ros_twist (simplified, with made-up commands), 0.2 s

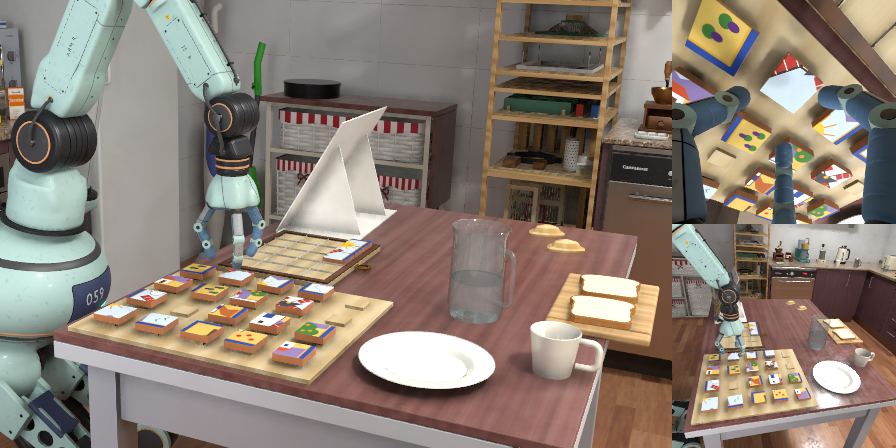R 346 -60 70, 1 1 -100, 100 -1 1, 66, tips 0 -41 147, 36 20 146, -35 20 147. Base. Camera 852 -1445 527, -22 94 -26, 97 23 4

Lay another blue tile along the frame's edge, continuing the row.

twist: {linear: {x: -0.162, y: -0.213, z: 0.013}, angular: {x: 0.01, y: 0.02, z: 1.42}}
gripper: {position: 0.066}
thumb: {thumb_x: 0.000, thumb_y: 0.000, thumb_z: 0.000}
index: {index_x: 0.000, index_y: 0.000, index_z: 0.000}
middle: {middle_x: 0.000, middle_y: 0.000, middle_z: 0.000}
cmd_vel: {linear: {x: 0.000, y: 0.000}, angular: {z: 0.00}}
